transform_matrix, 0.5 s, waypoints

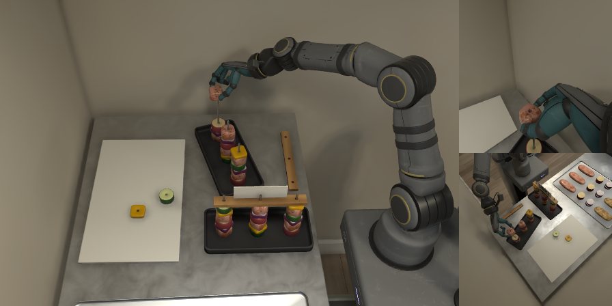R 484 -369 187, 58 36 -73, 53 -85 0, 19, tips 13 17 104, 13 60 105, 6 38 53. Base. Camera 492 614 1055, -3 -66 -75, -100 3 1
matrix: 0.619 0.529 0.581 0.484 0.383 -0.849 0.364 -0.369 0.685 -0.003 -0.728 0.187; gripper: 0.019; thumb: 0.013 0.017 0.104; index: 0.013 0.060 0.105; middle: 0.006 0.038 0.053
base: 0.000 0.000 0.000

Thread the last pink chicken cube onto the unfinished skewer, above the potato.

matrix: 0.620 0.530 0.579 0.478 0.383 -0.848 0.366 -0.374 0.685 -0.005 -0.729 0.182; gripper: 0.005; thumb: 0.014 0.030 0.101; index: 0.015 0.048 0.102; middle: 0.006 0.037 0.054
